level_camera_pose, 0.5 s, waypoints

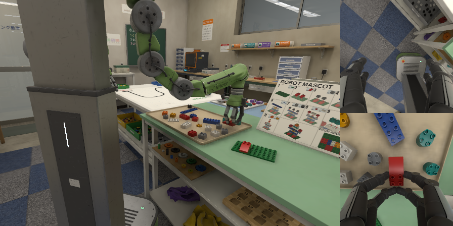R 340 323 889, 0 100 0, 78 0 63, 25, tips 18 -20 146, 18 21 146, -18 5 140, -18 -5 140. L -425 213 1182, 0 100 0, 96 0 -27, 126, tips 18 74 147, 18 -74 147, -18 -74 147, -18 74 147. Base. Camera 369, 0 30 95, 100 -1 0
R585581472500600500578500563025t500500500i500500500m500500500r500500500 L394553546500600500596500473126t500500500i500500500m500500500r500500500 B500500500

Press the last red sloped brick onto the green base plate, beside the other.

R589573451500600500516500599010t500525489i500464482m500482491r500518490
